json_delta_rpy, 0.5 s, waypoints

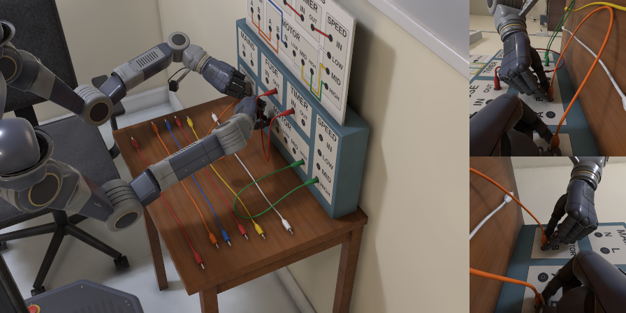R 685 57 76, 79 12 -61, 6 96 26, 0, tips 15 37 125, 16 57 126, 6 45 63, -10 43 56, -22 42 50. L 684 178 75, 74 -24 -62, 9 96 -27, 0, tips 17 -37 124, 16 -58 126, 7 -45 62, -11 -43 56, -22 -42 51. Base. Camera 137 -1064 1120, 27 67 -69, 91 -41 -3

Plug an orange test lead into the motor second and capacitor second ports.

{"right": {"position": {"x": -14.7, "y": 0.3, "z": -5.6}, "rotation": {"roll": 0.0, "pitch": 0.8, "yaw": 3.0}, "grip": 0.11, "thumb": {"thumb_x": -0.2, "thumb_y": -7.8, "thumb_z": -0.2}, "index": {"index_x": -1.2, "index_y": 8.3, "index_z": -0.2}, "middle": {"middle_x": 0.0, "middle_y": -1.0, "middle_z": 6.1}, "ring": {"ring_x": 0.1, "ring_y": -2.4, "ring_z": 6.0}, "little": {"little_x": 1.0, "little_y": -2.6, "little_z": 9.0}}, "left": {"position": {"x": -15.1, "y": -1.0, "z": -3.3}, "rotation": {"roll": 0.2, "pitch": -0.3, "yaw": 4.7}, "grip": 0.07, "thumb": {"thumb_x": 0.6, "thumb_y": 5.3, "thumb_z": 0.3}, "index": {"index_x": -0.1, "index_y": -5.2, "index_z": -0.4}, "ring": {"ring_x": -0.2, "ring_y": -0.2, "ring_z": -0.4}, "little": {"little_x": 0.7, "little_y": 0.8, "little_z": 0.7}}, "base": {"forward": 0.7, "left": 0.0, "turn_left": 0.0}}
